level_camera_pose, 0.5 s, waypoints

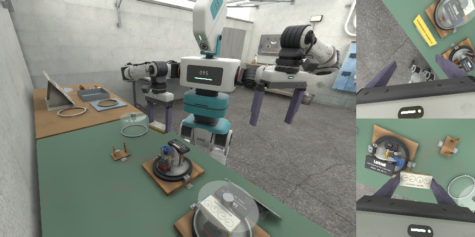R -75 350 686, 0 100 1, -79 0 62, 95. L 329 229 514, 0 100 0, -98 0 -19, 128. Base. Camera 1363, 1 41 91, 100 -3 0
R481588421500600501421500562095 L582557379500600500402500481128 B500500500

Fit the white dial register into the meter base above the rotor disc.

R491586394500600500434500575085 L582557378500600500402500481128
